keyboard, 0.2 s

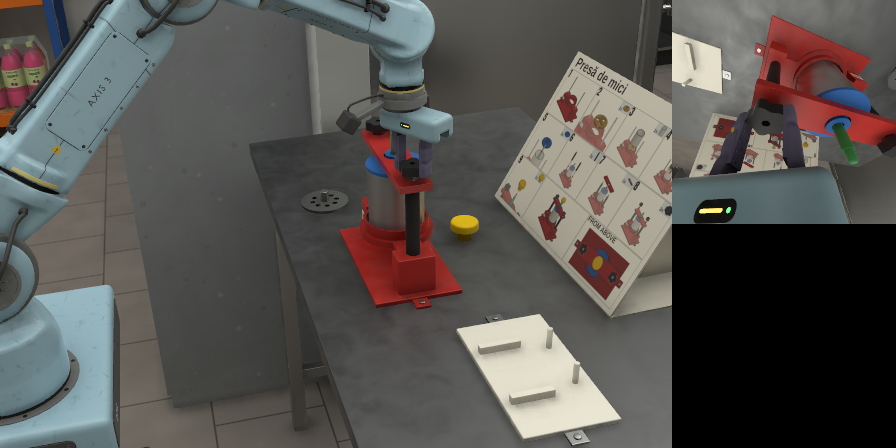R 71 526 1163, 0 100 0, -70 0 72, 36. Base. Camera 736, -3 47 88, 100 5 0

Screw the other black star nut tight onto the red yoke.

> d7 w4 e25 x36
